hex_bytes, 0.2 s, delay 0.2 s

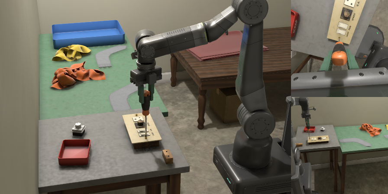R -5 746 1450, -1 100 0, 83 1 56, 31. Base. Camera 960, 0 45 89, 100 1 0

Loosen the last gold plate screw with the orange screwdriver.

80A8008007FE7F7280CDC800800800
